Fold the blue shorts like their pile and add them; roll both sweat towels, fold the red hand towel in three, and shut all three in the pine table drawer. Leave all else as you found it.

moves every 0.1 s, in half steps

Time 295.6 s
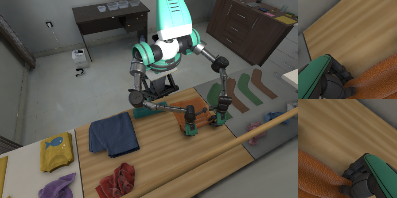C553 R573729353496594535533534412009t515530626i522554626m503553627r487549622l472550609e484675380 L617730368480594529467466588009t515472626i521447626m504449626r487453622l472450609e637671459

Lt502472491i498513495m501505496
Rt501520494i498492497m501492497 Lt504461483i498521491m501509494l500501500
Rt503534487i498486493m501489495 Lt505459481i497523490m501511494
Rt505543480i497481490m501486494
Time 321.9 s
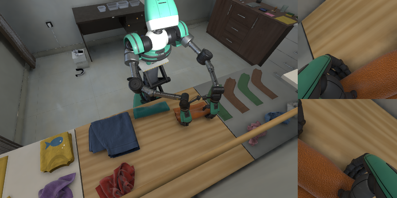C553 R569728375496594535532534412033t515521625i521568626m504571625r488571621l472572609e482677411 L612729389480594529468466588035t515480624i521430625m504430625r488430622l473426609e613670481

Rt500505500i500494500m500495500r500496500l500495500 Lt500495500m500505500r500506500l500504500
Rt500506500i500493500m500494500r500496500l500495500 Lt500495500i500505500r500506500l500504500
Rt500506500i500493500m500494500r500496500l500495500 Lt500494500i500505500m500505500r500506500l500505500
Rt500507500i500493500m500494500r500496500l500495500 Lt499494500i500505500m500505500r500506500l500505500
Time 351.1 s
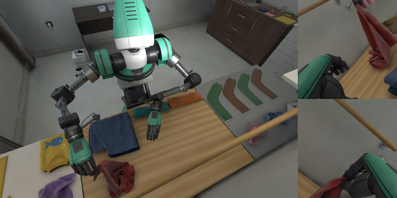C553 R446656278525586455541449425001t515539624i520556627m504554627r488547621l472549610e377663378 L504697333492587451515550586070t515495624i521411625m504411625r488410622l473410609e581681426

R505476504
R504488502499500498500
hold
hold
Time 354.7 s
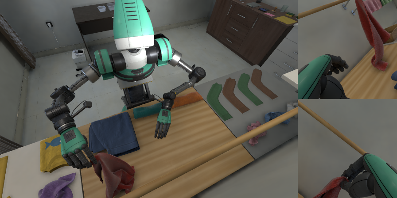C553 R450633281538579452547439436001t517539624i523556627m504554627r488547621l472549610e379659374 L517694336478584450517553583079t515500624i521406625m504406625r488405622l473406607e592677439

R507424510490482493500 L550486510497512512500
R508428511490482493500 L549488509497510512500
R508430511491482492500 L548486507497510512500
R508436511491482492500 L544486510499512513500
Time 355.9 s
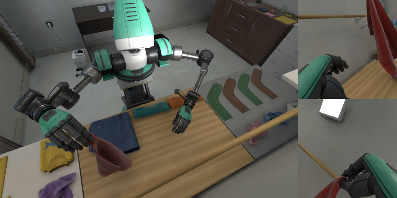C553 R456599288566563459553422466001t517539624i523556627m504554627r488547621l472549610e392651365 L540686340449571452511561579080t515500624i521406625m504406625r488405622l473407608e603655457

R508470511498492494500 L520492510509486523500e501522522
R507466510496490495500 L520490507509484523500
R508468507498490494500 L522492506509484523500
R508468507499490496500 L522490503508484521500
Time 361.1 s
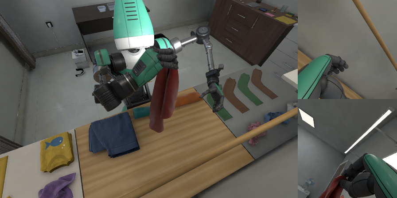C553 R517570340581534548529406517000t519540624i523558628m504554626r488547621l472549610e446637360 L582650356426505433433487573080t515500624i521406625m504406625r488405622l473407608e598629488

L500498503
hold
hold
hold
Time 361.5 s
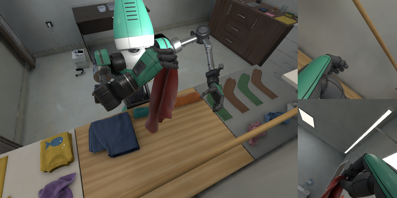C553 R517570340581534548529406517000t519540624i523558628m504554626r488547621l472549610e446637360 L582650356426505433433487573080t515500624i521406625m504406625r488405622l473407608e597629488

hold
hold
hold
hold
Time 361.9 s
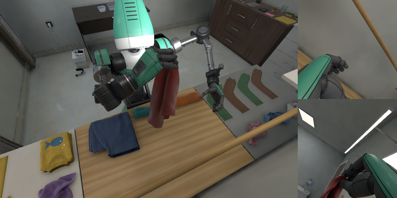C553 R517570340581534548529406517000t519540624i523558628m504554626r488547621l472549610e446637360 L582650356426505433433487573080t515500624i521406625m504406625r488405622l473407608e597629488

hold
hold
hold
hold
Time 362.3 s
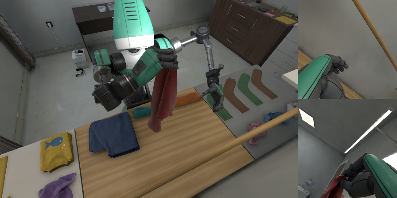C553 R517570340581534548529406517000t519540624i523558628m504554626r488547621l472549610e446637360 L582650356426505433433487573080t515500624i521406625m504406625r488405622l473407608e597629488

hold
hold
hold
hold
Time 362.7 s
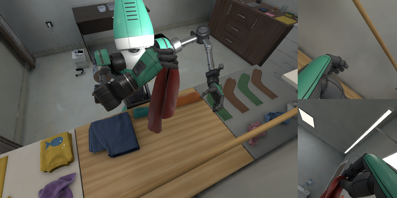C553 R517570340581534548529406517000t519540624i523558628m504554626r488547621l472549610e446637360 L582650356426505433433487573080t515500624i521406625m504406625r488405622l473407608e597629488

hold
hold
hold
hold
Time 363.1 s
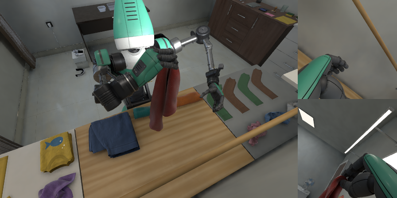C553 R517570340581534548529406517000t519540624i523558628m504554626r488547621l472549610e446637360 L582650356426505433433487573080t515500624i521406625m504406625r488405622l473407608e597629488

hold
hold
hold
hold
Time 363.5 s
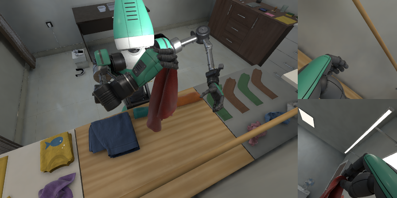C553 R517570340581534548529406517000t519540624i523558628m504554626r488547621l472549610e446637360 L582650356426505433433487573080t515500624i521406625m504406625r488405622l473407608e597629488

hold
hold
hold
hold
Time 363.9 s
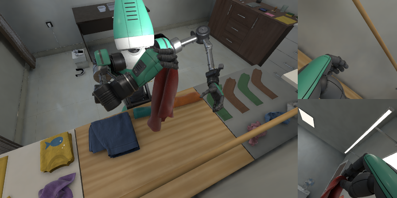C553 R517570340581534548529406517000t519540624i523558628m504554626r488547621l472549610e446637360 L582650356426505433433487573080t515500624i521406625m504406625r488405622l473407608e597629488

hold
hold
hold
hold
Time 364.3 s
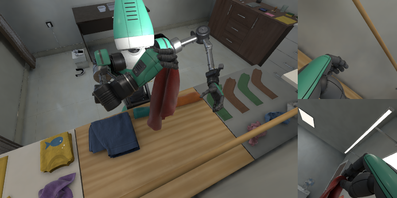C553 R517570340581534548529406517000t519540624i523558628m504554626r488547621l472549610e446637360 L582650356426505433433487573080t515500624i521406625m504406625r488405622l473407608e597629488

hold
hold
hold
hold
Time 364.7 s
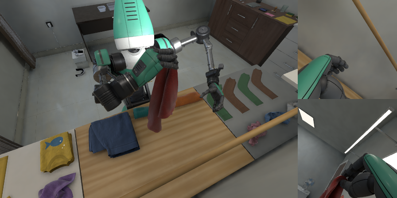C553 R517570340581534548529406517000t519540624i523558628m504554626r488547621l472549610e446637360 L582650356426505433433487573080t515500624i521406625m504406625r488405622l473407608e597629488

hold
hold
hold
hold
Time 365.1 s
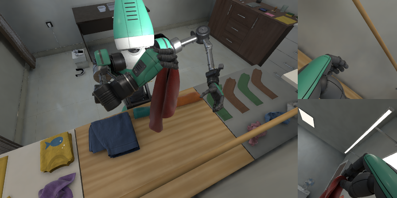C553 R517570340581534548529406517000t519540624i523558628m504554626r488547621l472549610e446637360 L582650356426505433433487573080t515500624i521406625m504406625r488405622l473407608e597629488

hold
hold
hold
hold
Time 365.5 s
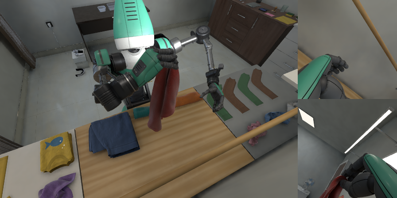C553 R517570340581534548529406517000t519540624i523558628m504554626r488547621l472549610e446637360 L582650356426505433433487573080t515500624i521406625m504406625r488405622l473407608e597629488

hold
hold
hold
hold
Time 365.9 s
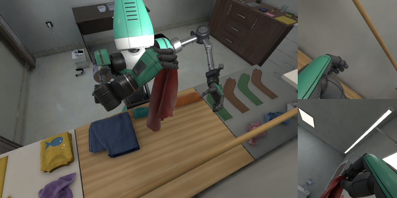C553 R517570340581534548529406517000t519540624i523558628m504554626r488547621l472549610e446637360 L582650356426505433433487573080t515500624i521406625m504406625r488405622l473407608e597629488

hold
hold
hold
hold
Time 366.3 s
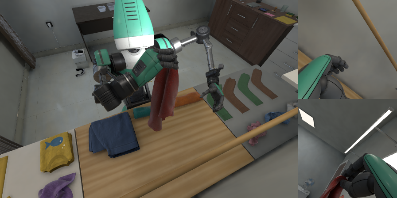C553 R517570340581534548529406517000t519540624i523558628m504554626r488547621l472549610e446637360 L582650356426505433433487573080t515500624i521406625m504406625r488405622l473407608e597629488

hold
hold
hold
hold
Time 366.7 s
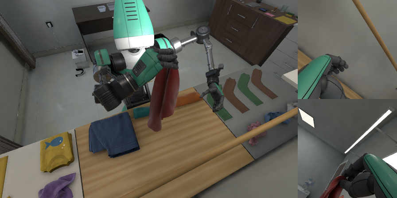C553 R517570340581534548529406517000t519540624i523558628m504554626r488547621l472549610e446637360 L582650356426505433433487573080t515500624i521406625m504406625r488405622l473407608e597629488

hold
hold
hold
hold
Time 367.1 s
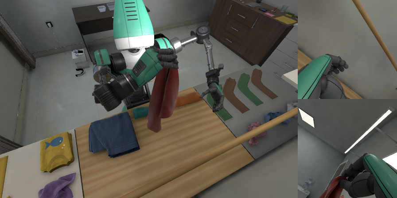C553 R517570340581534548529406517000t519540624i523558628m504554626r488547621l472549610e446637360 L582650356426505433433487573080t515500624i521406625m504406625r488405622l473407608e597629488

hold
hold
hold
hold
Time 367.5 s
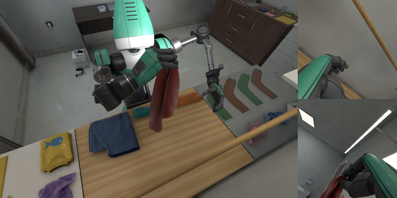C553 R517570340581534548529406517000t519540624i523558628m504554626r488547621l472549610e446637360 L582650356426505433433487573080t515500624i521406625m504406625r488405622l473407608e597629488

hold
hold
hold
hold
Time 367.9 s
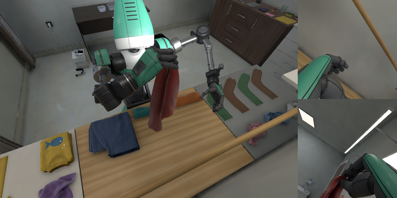C553 R517570340581534548529406517000t519540624i523558628m504554626r488547621l472549610e446637360 L582650356426505433433487573080t515500624i521406625m504406625r488405622l473407608e597629488

hold
hold
hold
hold
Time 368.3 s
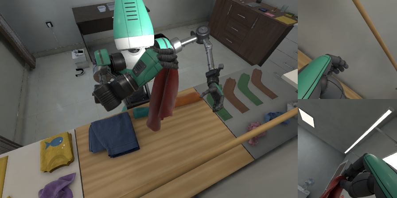C553 R517570340581534548529406517000t519540624i523558628m504554626r488547621l472549610e446637360 L582650356426505433433487573080t515500624i521406625m504406625r488405622l473407608e597629488

hold
hold
hold
hold
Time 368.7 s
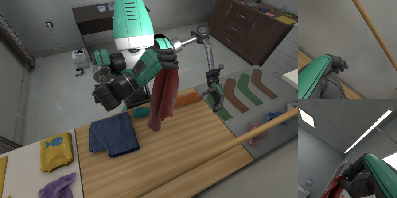C553 R517570340581534548529406517000t519540624i523558628m504554626r488547621l472549610e446637360 L582650356426505433433487573080t515500624i521406625m504406625r488405622l473407608e597629488

hold
hold
hold
hold
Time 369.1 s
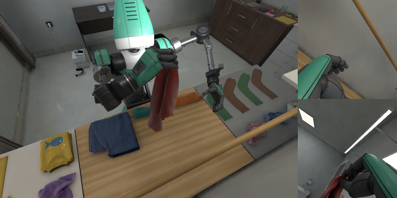C553 R517570340581534548529406517000t519540624i523558628m504554626r488547621l472549610e446637360 L582650356426505433433487573080t515500624i521406625m504406625r488405622l473407608e597629488

hold
hold
hold
hold
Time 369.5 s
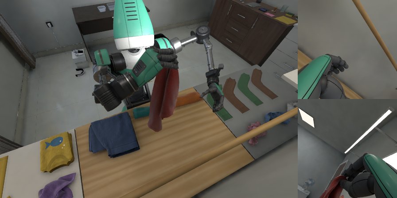C553 R517570340581534548529406517000t519540624i523558628m504554626r488547621l472549610e446637360 L582650356426505433433487573080t515500624i521406625m504406625r488405622l473407608e597629488

hold
hold
hold
hold
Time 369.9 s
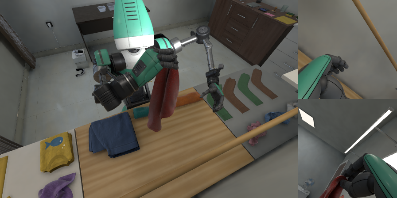C553 R517570340581534548529406517000t519540624i523558628m504554626r488547621l472549610e446637360 L582650356426505433433487573080t515500624i521406625m504406625r488405622l473407608e597629488

hold
hold
hold
hold
hold
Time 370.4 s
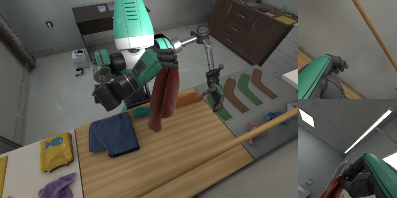C553 R517570340581534548529406517000t519540624i523558628m504554626r488547621l472549610e446637360 L582650356426505433433487573080t515500624i521406625m504406625r488405622l473407608e597629488

hold
hold
hold
hold
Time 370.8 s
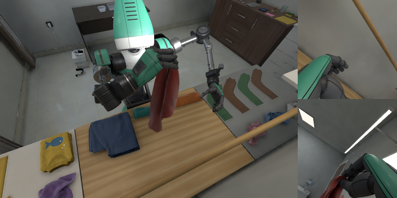C553 R517570340581534548529406517000t519540624i523558628m504554626r488547621l472549610e446637360 L582650356426505433433487573080t515500624i521406625m504406625r488405622l473407608e597629488

hold
hold
hold
hold
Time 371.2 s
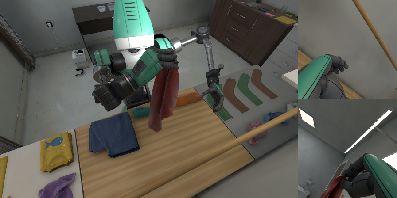C553 R517570340581534548529406517000t519540624i523558628m504554626r488547621l472549610e446637360 L582650356426505433433487573080t515500624i521406625m504406625r488405622l473407608e597629488

hold
hold
hold
hold
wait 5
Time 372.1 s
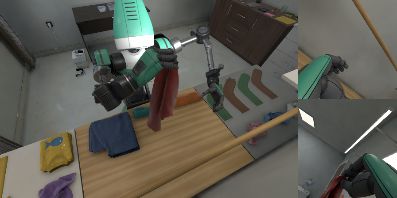C553 R517570340581534548529406517000t519540624i523558628m504554626r488547621l472549610e446637360 L582650356426505433433487573080t515500624i521406625m504406625r488405622l473407608e597629488

hold
hold
hold
hold
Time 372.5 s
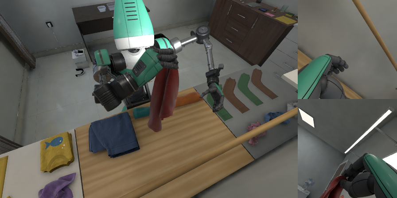C553 R517570340581534548529406517000t519540624i523558628m504554626r488547621l472549610e446637360 L582650356426505433433487573080t515500624i521406625m504406625r488405622l473407608e597629488

hold
hold
hold
hold
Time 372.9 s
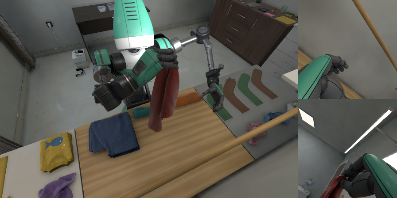C553 R517570340581534548529406517000t519540624i523558628m504554626r488547621l472549610e446637360 L582650356426505433433487573080t515500624i521406625m504406625r488405622l473407608e597629488

hold
hold
hold
hold
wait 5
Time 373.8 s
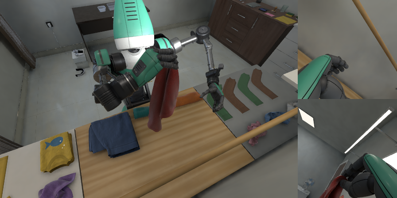C553 R517570340581534548529406517000t519540624i523558628m504554626r488547621l472549610e446637360 L582650356426505433433487573080t515500624i521406625m504406625r488405622l473407608e597629488

hold
hold
hold
hold
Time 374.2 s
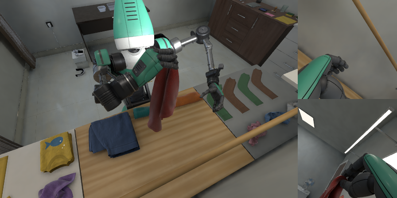C553 R517570340581534548529406517000t519540624i523558628m504554626r488547621l472549610e446637360 L582650356426505433433487573080t515500624i521406625m504406625r488405622l473407608e597629488

hold
hold
hold
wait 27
L492492499499500498500t500497500i500503500m500501500r500501500l500502501
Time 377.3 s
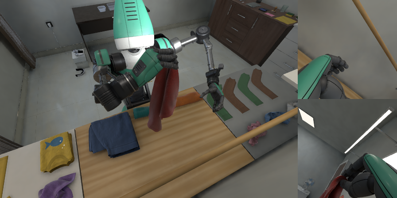C553 R517570340581534548529406517000t519540624i523558628m504554626r488547621l472549610e446637360 L582650356426505433433487573080t515500624i521406625m504406625r488405622l473407608e597629488

L480482497497502500500t500491500i500509500m500507500r500507500l500508502
L467470499494506499500t500487500i500513500m500512500r500512500l500512501
L459466498494506499500t500487500i500513500m500512500r500512500l500511500
L456460498493506498500t500495500i500506500m500511500r500511500l499503500
